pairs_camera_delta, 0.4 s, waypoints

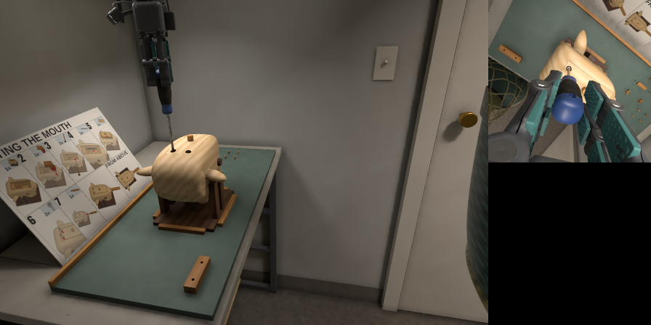R -189 -194 707, 4 91 42, -10 -41 91, 31. Base. Camera 1329, -4 -91 -42

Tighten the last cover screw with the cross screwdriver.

position x=+2 y=+1 z=+6 rotation rx=+2.4 ry=+46.3 rz=+20.6 grip=-31 | base forward=+0 left=+0 turn_left=+0.0
